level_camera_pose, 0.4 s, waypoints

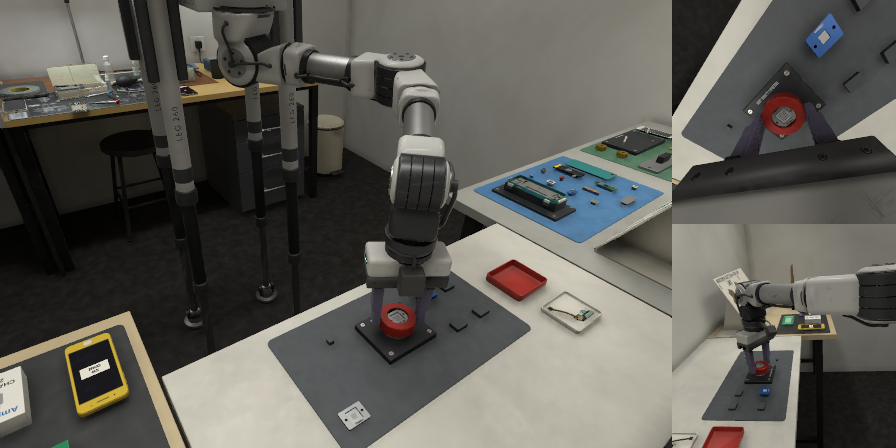R 110 447 456, 0 100 1, 100 0 5, 55. Camera 487, 2 54 84, 100 -4 0
R528612364500600501600500505055

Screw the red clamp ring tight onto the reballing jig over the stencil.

R527612364501600501600499506070
